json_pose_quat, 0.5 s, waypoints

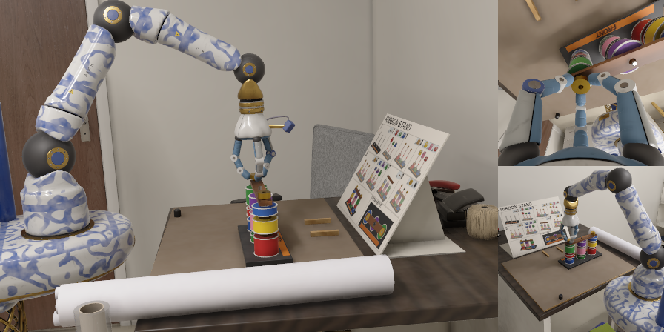R 525 -55 164, 1 -1 -100, -93 -36 0, 26, tips 0 -22 145, 18 10 146, -18 10 146. Base. Camera 68 -1286 449, 33 92 -20, 94 -35 -5
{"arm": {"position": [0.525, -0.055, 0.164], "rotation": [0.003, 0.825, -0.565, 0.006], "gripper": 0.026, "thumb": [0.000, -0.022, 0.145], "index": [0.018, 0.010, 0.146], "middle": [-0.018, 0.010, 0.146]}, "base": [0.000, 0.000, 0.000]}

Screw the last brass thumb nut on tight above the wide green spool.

{"arm": {"position": [0.524, -0.056, 0.165], "rotation": [0.003, 0.973, -0.230, 0.005], "gripper": 0.031, "thumb": [0.000, -0.024, 0.145], "index": [0.020, 0.011, 0.146], "middle": [-0.020, 0.011, 0.146]}}
